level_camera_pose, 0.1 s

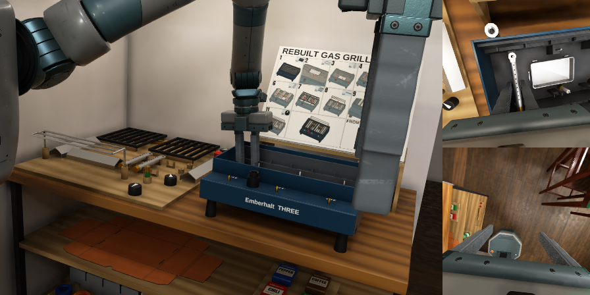R 133 107 351, 0 100 0, -30 0 -96, 128. L 102 387 1129, 11 99 -5, 90 -13 -41, 26. Base. Camera 468, 2 27 96, 100 -8 0
R533527338500600500470500404128 L526597532511599495590487459026 B500500500

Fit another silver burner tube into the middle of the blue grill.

L525593532
